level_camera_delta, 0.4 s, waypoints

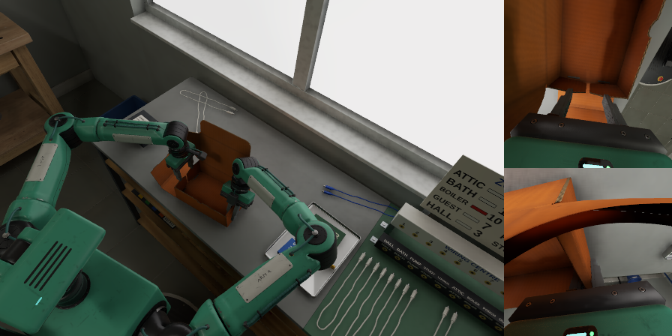R -38 1054 560, -24 89 -39, 85 -1 -53, 12. L -219 1007 719, 1 100 1, -54 2 -84, 58. Base. Camera 1888, 3 80 59, 100 -4 0

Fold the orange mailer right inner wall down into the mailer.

R501510499500500500495 L499508501500500501499 B500500500
